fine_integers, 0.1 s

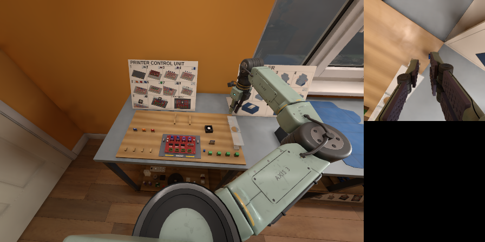R 770 -250 88, -1 0 -100, 54 -84 -1, 18. Base. Head 4 48. Camera 235 5 568, 67 5 -74, 7 -100 0
77038,-25016,8768,-30092,-8806,91,1815,0,0,0,693,8392

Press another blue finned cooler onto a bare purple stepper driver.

77813,-26066,6168,-30341,-8307,-15,1812,-20,-1,-4,698,8392
